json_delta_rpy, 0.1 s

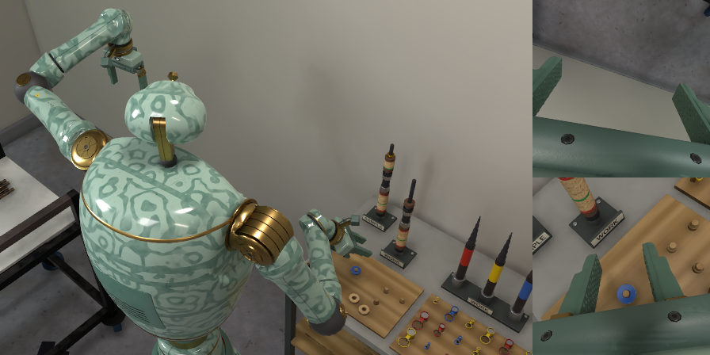R 453 -317 146, 54 -53 -65, -69 -72 1, 42. L 372 460 478, 0 0 -100, 0 100 0, 110. Base. Camera -656 -718 1536, 60 40 -69, 55 -84 -1

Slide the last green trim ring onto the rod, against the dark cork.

{"right": {"position": {"x": -17.9, "y": 5.5, "z": -15.0}}}
